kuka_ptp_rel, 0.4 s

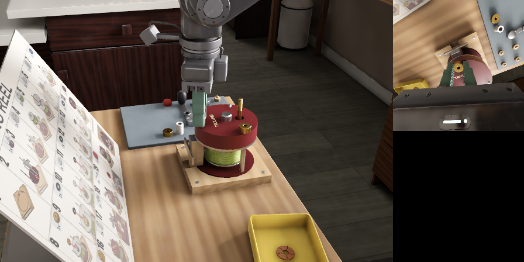R joints -21 48 73 0 58 16, 615 144 121, 0 0 -100, 8 -100 0, 18. Torso joints 471. Camera 480 811 515, 17 -83 -53, -98 -21 1

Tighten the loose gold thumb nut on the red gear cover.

PTP_REL {A1 -0.06, A2 -0.03, A3 0.08, A4 -0.12, A5 -0.08, A6 48.75}
GRIP(0.0)
